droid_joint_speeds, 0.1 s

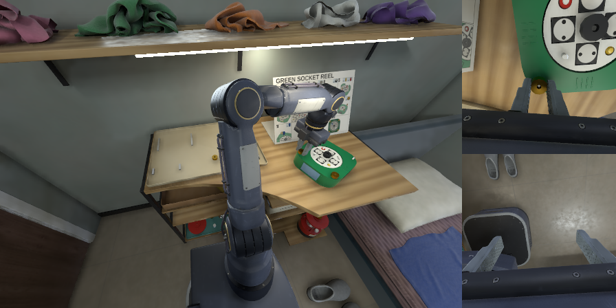R joints -12 -5 -24 109 -23 72 -5, 328 -349 842, 0 0 -100, 0 -100 0, 110. L joints 91 11 74 91 -30 80 1, 357 450 861, 0 0 -100, 26 -97 0, 23. Torso joints 295. Base. Head 78 47. Camera -14 78 1309, 14 67 -73, 98 -20 0

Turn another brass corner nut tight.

[0.00, 0.00, 0.00, 0.00, 0.00, 0.00, 0.00, 0.00, 0.22, 0.25, 0.48, 0.00, -0.28, 0.14, -1.68, 1.00, 0.001, 0.000, 0.000, 0.00, 0.00, 0.00]
